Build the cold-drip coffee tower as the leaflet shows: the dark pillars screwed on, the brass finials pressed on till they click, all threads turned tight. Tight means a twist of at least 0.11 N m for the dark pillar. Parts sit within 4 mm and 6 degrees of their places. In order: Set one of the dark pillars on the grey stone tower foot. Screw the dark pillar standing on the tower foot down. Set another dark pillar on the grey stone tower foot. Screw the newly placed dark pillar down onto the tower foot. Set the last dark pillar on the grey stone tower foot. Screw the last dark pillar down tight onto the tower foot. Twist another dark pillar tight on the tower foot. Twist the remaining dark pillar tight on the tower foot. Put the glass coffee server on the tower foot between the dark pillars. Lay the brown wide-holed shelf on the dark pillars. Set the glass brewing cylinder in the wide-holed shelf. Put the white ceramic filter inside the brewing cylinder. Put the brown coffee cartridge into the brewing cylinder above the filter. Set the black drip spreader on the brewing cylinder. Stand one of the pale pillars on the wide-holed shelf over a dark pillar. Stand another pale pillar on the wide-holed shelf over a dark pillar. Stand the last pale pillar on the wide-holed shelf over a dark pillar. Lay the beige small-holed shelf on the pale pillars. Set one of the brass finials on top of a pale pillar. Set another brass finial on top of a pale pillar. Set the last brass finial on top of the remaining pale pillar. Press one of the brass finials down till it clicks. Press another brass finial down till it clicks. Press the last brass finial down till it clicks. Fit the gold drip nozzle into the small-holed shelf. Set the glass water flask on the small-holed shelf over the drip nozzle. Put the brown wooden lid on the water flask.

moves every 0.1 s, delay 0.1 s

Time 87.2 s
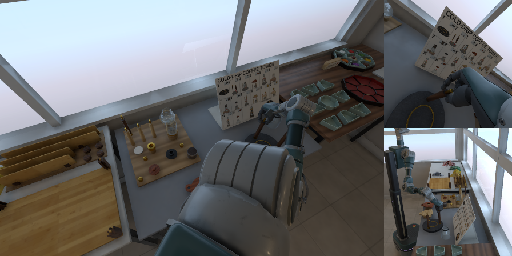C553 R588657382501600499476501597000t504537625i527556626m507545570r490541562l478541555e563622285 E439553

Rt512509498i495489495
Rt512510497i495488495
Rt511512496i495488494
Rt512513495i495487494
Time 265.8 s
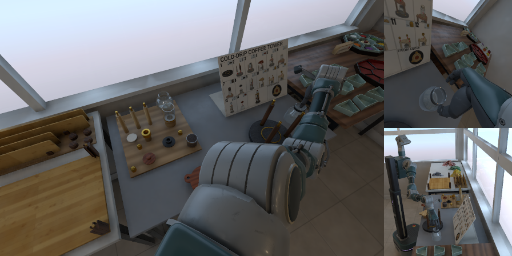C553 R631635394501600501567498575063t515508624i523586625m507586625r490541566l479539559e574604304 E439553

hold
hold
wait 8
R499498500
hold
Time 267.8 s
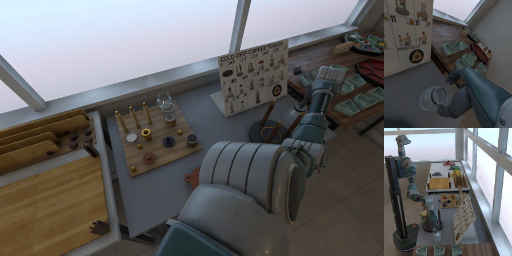C553 R631637394502600501567498575058t515510624i523583625m507584625r490541566l479539559e574605303 E439553

R497518499t500505500i500495500m500495500
R498517499t500504500i500495500m500495500
R499512499t500504500m500495500
R499506499t500504500i500501500m500495500
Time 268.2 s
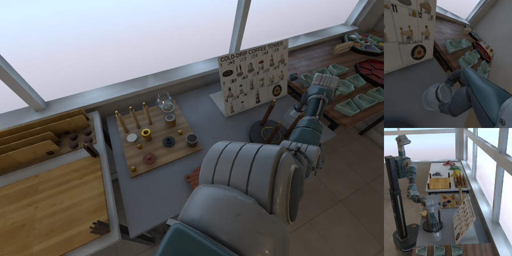C553 R631643394502600501567499575047t515516624i523578625m506578625r490541566l479539559e573606303 E439553

Rt500499500m500495500
Rt500506500i500497500m500498500r500500499
Rt501515498i500492499m500494498r500500497l500500498
Rt501523495i499488498m499492497l501500497
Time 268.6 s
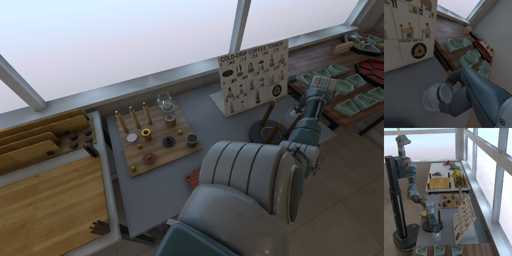C553 R631645394502600501567498575046t515516624i523578625m506575625r490541566l479539559e572607303 E439553

Rm499491497r500500497
Rt501522495i499489498m500489497r500500497l501501498
Rl500500498
Rr500500497l500500498
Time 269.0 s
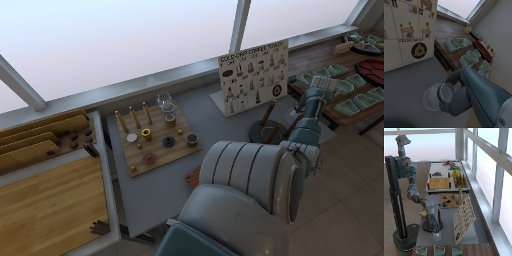C553 R631645394502600501567499575041t515519624i524575625m506575625r490541562l479540556e572607303 E439553

Rr500500497l500500498
R498498500
R498491500r500501497l500501498
R497481500500499500500
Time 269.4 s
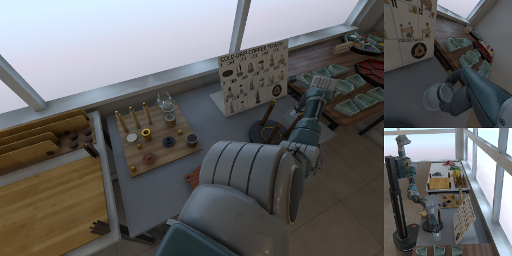C553 R631645394501600500567499575041t515519624i524575625m507575625r490541559l479540554e572607303 E439553

R492466500500496500500
R486456500500493499500r499501498l500501498
R478451498500490499500
R472452495500489500500
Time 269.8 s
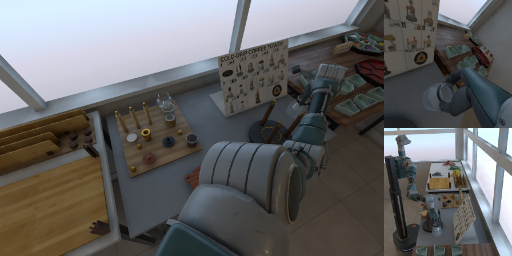C553 R626628394502600501560498580041t515519624i524575625m507575625r490542556l478542551e575605302 E439553

R468454491500489501500
R467456487500488501500
R468456483499487500500
R468457480499487500500
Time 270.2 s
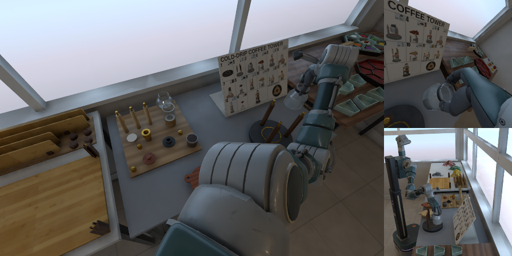C553 R613610389502600501545498589041t515519624i524575625m507575625r490542556l478542551e577604299 E439553

R469459477500488500500
R469461473500488501500
R471464468499488501500
R473472464499488501500e512496483
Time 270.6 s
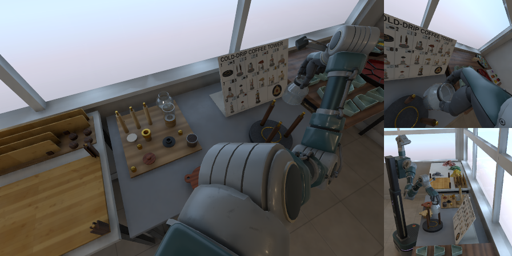C553 R602595380502600501531498595041t515519624i524575625m507575625r490542556l478542551e578603297 E439553

R479497464500490500500e510504468
R487522467500492501500e499517463
R493542480499495501500
R496552493t503521495r500501500
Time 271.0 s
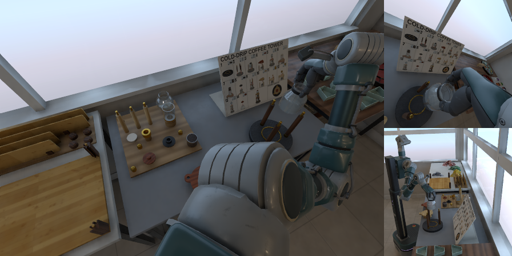C553 R594600366502600501517499599041t515519624i524575625m507575625r490542556l478542551e579609283 E439553

R498556500
R498555500
R498552499
R498547499
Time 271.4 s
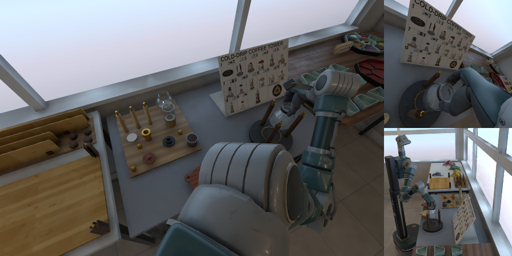C553 R594620366502600500517499599041t516519624i524575625m507575625r490543556l478542551e573616276 E439553

R499536499
R499524500
R498512500
hold
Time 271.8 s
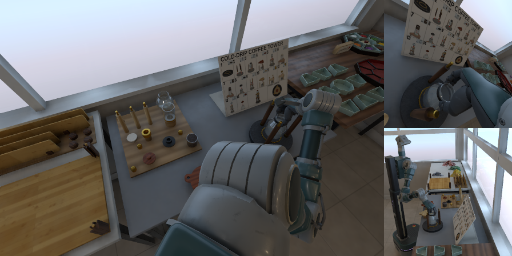C553 R594635366502600500517499599041t516519624i524575625m507575625r490543556l478542551e566622271 E439553

R499499499
hold
hold
Rt500521495
hold
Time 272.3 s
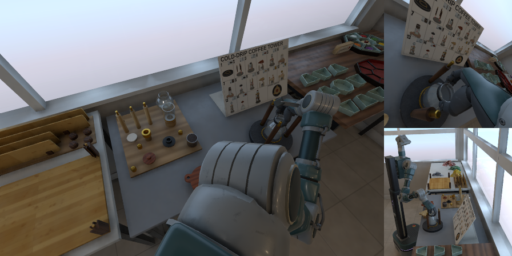C553 R594635366502600501517499599041t516519624i524575625m507575625r490543556l478542551e566622271 E439553

hold
hold
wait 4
R498500500
R498502500
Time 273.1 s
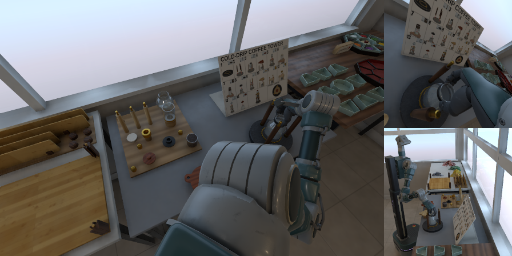C553 R594635366502600500517499599041t515519624i524575625m507575625r490543556l478542551e566622271 E439553

R499504500
R499505500
R499504500
R498504500
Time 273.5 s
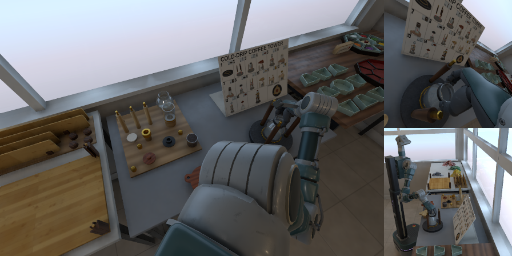C553 R594637366502600500517499599041t515519624i524575625m507575625r490543556l478542551e566622270 E439553

R498504500
R499504499
R499504499
R499505500
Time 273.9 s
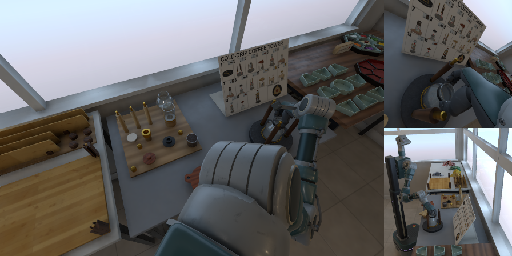C553 R594639366502600500517499599041t515519624i524575625m507575625r490543556l478542551e565622270 E439553

R499504500
R499499500
hold
hold
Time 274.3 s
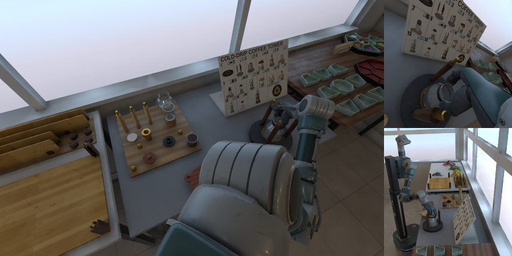C553 R594639366502600501517499599041t515518624i524574625m507575625r490543556l478542551e565623270 E439553

Rt503522496m499490498
hold
hold
R498500499t501518497i499491499m500492498
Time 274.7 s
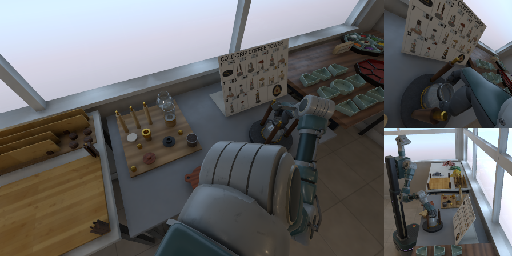C553 R594639366502600501517499599041t516518624i524575625m506575625r490543556l478542551e565623270 E439553

Rt500507499i499497500m500497499
R499500499t499499500i500500499m500501500
Rt500499500i500501500m500501500
Rt500498500i500502500m500502500
Rt500498500i500502500m500502500
Rt500495500i500505500m500505500r500500501l500500501
Rt500494500i500505500m500505500r500498504l500499504
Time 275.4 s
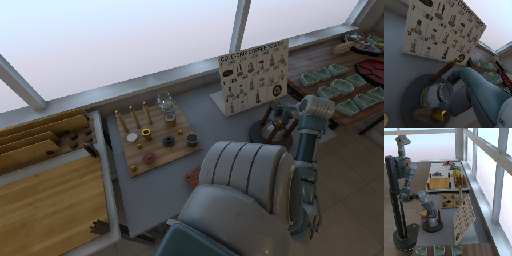C553 R594639366502600500517499599047t516516625i524577625m506578625r490543556l478542551e565623270 E439553

Rt499496500r500499503l500499503
Rr500498506l501498505
R498498500i500501500r500499505l500500503
R498493500r500500504l500500503
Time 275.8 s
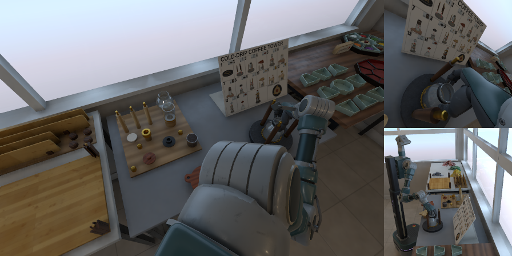C553 R594639366502600500517499599057t515511625i524582625m506583625r490541561l478540555e565623270 E439553

R499485500r500500502l500500502
R500473499r500500502
R499463499
R499459500r500500502l501500501
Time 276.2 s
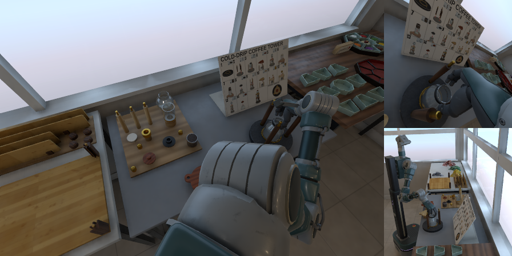C553 R594633366502600501517499599057t515510625i524583625m506583625r490541564l478540558e567621271 E439553

R499459500
R499467500
R498477500l500499501
R499488500
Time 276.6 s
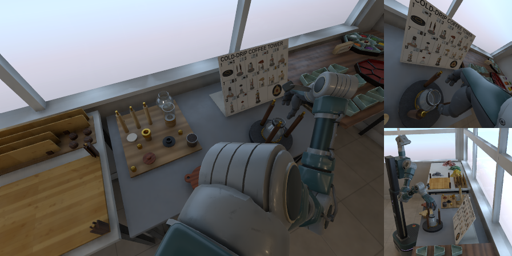C553 R594617366502600501517499599057t515510625i524583625m506583625r490541566l479540559e573616276 E439553

hold
hold
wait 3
R498497499
R498491499e498493502
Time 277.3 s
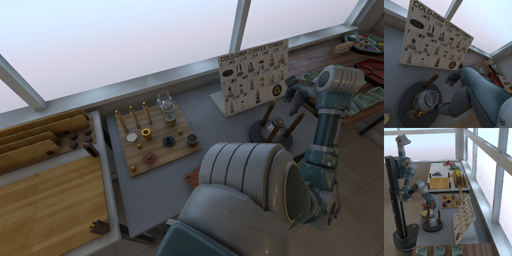C553 R594615366502600501517499599057t515510625i524583625m506583625r490540566l478539560e574614277 E439553

R499484500e498485502
R499478500e499479502
R499474499e502477502
R498473499e502476503
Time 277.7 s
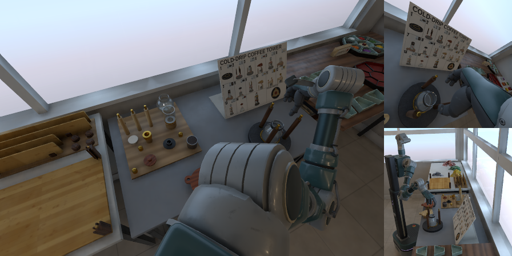C553 R594614366502600501517499599057t515510625i524583625m506583625r490540566l478539560e574615277 E439553

R498476500e501477502
R499478500e500478501
R499479499e500478501
R499478499e500478501
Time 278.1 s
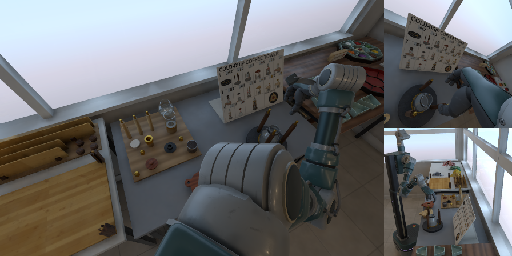C553 R594613366502600501517499599057t515510625i524583625m506583625r490540566l478539560e574614278 E439553

R498478499e500478501
R498477500e501478502
R498479500e500479501
R499479500e500479501
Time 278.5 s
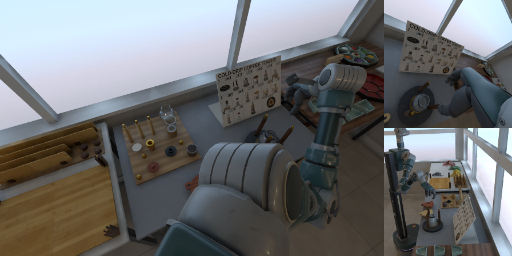C553 R594613366502600501517499599057t515510625i524583625m506583625r490540566l478539560e575614277 E439553

R499478499e500478501
R499478499e500478501
R498479499e500478501
R498482500e499480500
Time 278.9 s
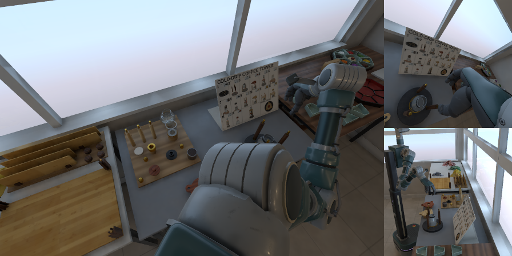C553 R594613366502600501517499599057t515510625i524583625m506583625r490540566l478539560e574614277 E439553

R498487500e498484500
Re498492500
hold
hold
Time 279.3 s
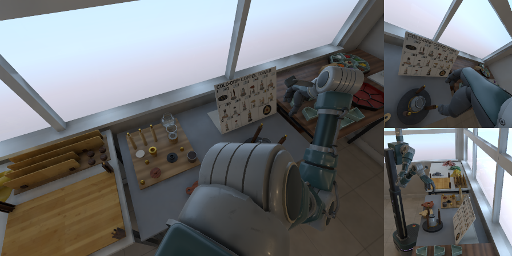C553 R594615366502600501517499599057t515510625i524583625m506583625r490540566l478539560e574615277 E439553

hold
hold
R492495501500499500500t500505500i500495500m500495500
R483494502500497500500
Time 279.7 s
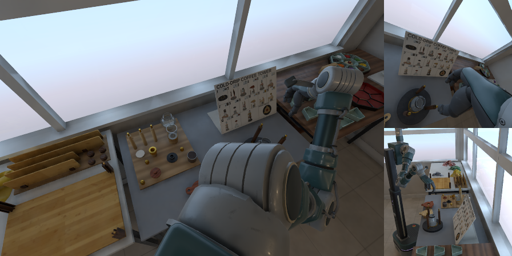C553 R594615366502600500517499599057t515510625i524582625m506583625r490540566l478539560e574615277 E439553

R470501501500494500500i500495500m500495500
R460512499500492500500t500504500i500495500m500495500
R454521495500490500500t500504500i500495500m500495500
R454526491500489500500t500504500i500495500m500495500
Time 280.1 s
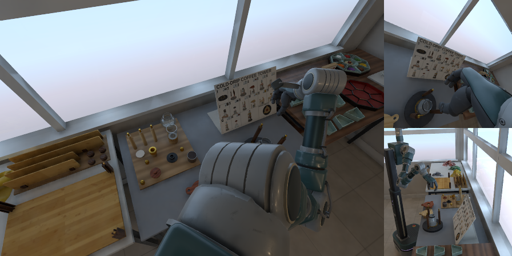C553 R579619366502600501505499600043t515517625i524575625m506575625r490540566l478539560e569619275 E439553

R455530487500488500500t500504500i500496500m500495500
R457532485500487501500t500505500i500496500m500495500
R459533483500486501500t500505500i500496500m500495500
R461534482500486501500t500505500i500496500m500495500
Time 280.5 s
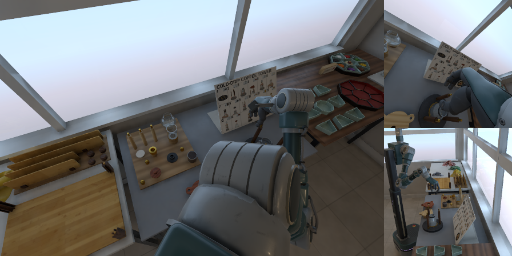C553 R563630361501600501489500599034t515521625i524570625m506570625r490540566l478539560e563624268 E439553

R462535481501485500500t500505500i500496500m500495500
R463535479500485500500t500505500i500496500m500495500
R464535477500485500500t500505500i500496500m500495500e491499470
R466535476500485501500t500505500i500496500m500495500e508488469
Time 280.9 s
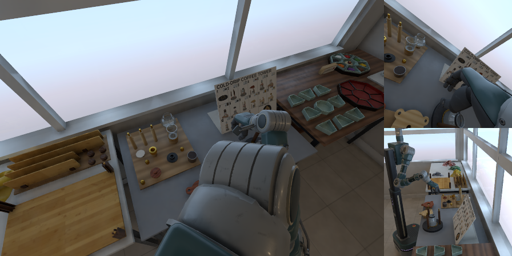C553 R548645353502600501468500595023t515527625i524566625m506564625r490540566l478539560e556627255 E439553

R468535475500486501500t500505500i500496500m500495500e522479471
R469536474500486500500t500505500i500496500m500495500e529475476
R470536472500486500500t500505500i500495500m500495500e530473483
R470536471500486501500t500505500i500495500m500495500e531473490
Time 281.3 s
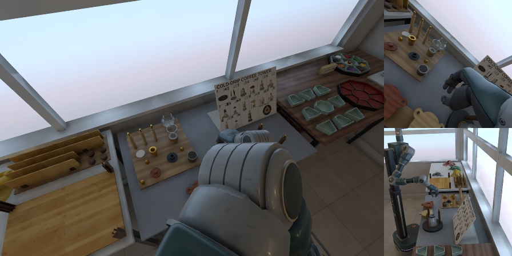C553 R534661343502600501448500586011t515533625i524561625m506557625r490540566l478539560e562620243 E439553

R472535469500486501500t500506500i500495500m500495500e531474497
R473535467500487500500t500506500i500495500m500495500e523480500
R475534466500488500500t500506500i500495500e511488497
R476533465500488500500t500505500i500495500e510490500
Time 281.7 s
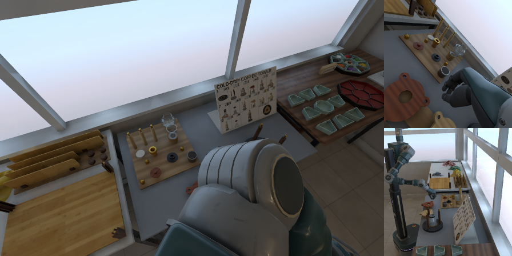C553 R522676329501600501433500574000t515539625i524555625m506551625r490540566l478539560e573610240 E439553

R480531463500489500500t500507498i499497499m500497499r500500499e509491500
R485528465500491500500t501514495i498494498m500494497r500500497l501501498e504493497
R490522473500495501500t501513495e499497495
R495516482500497500500t500504498i500498499m500498498r500500497l501501497e499499497
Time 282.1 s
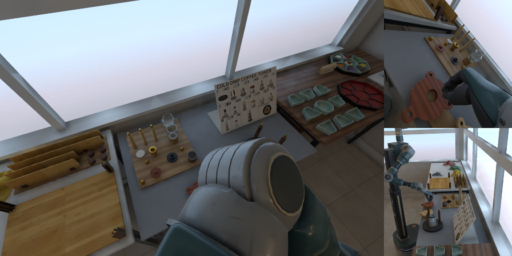C553 R515689315501600502423500563000t516544624i524552625m507550625r490541564l479539559e575607238 E439553

R498509491t500503499i500499499m499498499r500500497l500500498e500500499
Rr500500497l500500498e500500501
Rr500501498l500500498
hold
R499500500
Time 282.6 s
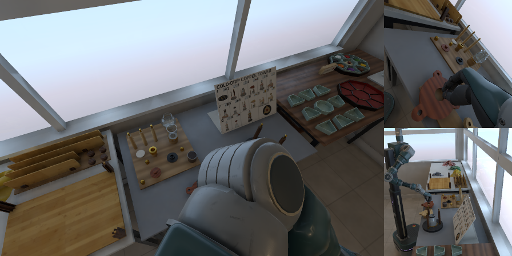C553 R515692312501600502421500562000t516543624i524552625m506550625r490541561l479540555e574606237 E439553

hold
R499501500
hold
hold
R499500500
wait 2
Rt500502500i500502501m500499499
Rt498484503i503522503m501508501r499500504l500500501
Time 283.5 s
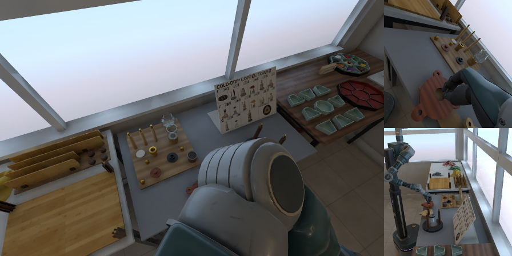C553 R515692312501600502422500562000t516543624i524552625m506550625r490541560l479540555e574606237 E439553

Rt500457501i503549498m501543502r498505530l502497513
Rt499434490i498567485m499567492r497538553l499513542
Rt500438482i496555480m497566483r498582542l493554547
Rt499460482i496529486m497539483r499580517l486585517
